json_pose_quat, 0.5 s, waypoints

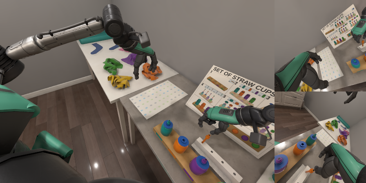R 433 -113 163, 0 1 -100, 30 95 1, 18, tips 15 23 124, 16 70 125, 6 43 74, -10 40 66, -22 39 59. L 439 193 354, 1 -1 -100, -92 39 -1, 68, tips 15 -5 125, 24 -88 125, 6 -88 125, -10 -40 66, -21 -39 60. Base. Head 28 42. Camera 80 39 612, 64 34 -69, 46 -89 -1
{"right": {"position": [0.433, -0.113, 0.163], "rotation": [0.003, -0.151, -0.989, -0.003], "gripper": 0.018, "thumb": [0.015, 0.023, 0.124], "index": [0.016, 0.070, 0.125], "middle": [0.006, 0.043, 0.074], "ring": [-0.010, 0.040, 0.066], "little": [-0.022, 0.039, 0.059]}, "left": {"position": [0.439, 0.193, 0.354], "rotation": [0.001, -0.554, 0.832, -0.005], "gripper": 0.068, "thumb": [0.015, -0.005, 0.125], "index": [0.024, -0.088, 0.125], "middle": [0.006, -0.088, 0.125], "ring": [-0.010, -0.040, 0.066], "little": [-0.021, -0.039, 0.060]}, "base": [0.000, 0.000, 0.000], "head": [0.483, 0.741]}

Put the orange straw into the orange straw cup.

{"right": {"position": [0.436, -0.137, 0.160], "rotation": [0.002, -0.150, -0.989, -0.001], "index": [0.015, 0.070, 0.125], "middle": [0.006, 0.043, 0.073], "ring": [-0.010, 0.041, 0.066], "little": [-0.021, 0.039, 0.059]}, "left": {"rotation": [0.001, -0.555, 0.832, -0.007], "index": [0.024, -0.089, 0.126]}, "head": [0.478, 0.740]}
